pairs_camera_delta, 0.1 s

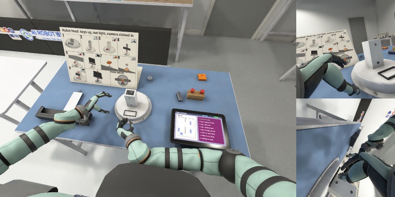R -93 109 629, 15 -52 84, -99 -13 10, 8, tips 13 29 105, 18 50 106, 3 49 106. L -202 27 680, 67 18 72, -7 98 -17, 69, tips 13 2 104, 18 -80 105, 3 -80 105. Base. Camera 632, -2 -56 -83

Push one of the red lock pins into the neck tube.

R: position x=+40 y=-30 z=-8 rotation rx=-7.3 ry=-2.9 rz=+9.7 grip=+1 thumb thumb_x=+0 thumb_y=+0 thumb_z=+0 index index_x=+0 index_y=+0 index_z=+0 middle middle_x=+0 middle_y=+0 middle_z=+0 | L: position x=+0 y=+0 z=+0 grip=-1 thumb thumb_x=+0 thumb_y=+0 thumb_z=+0 index index_x=+0 index_y=+0 index_z=+0 middle middle_x=+0 middle_y=+0 middle_z=+0 | base forward=+0 left=+0 turn_left=+0.0
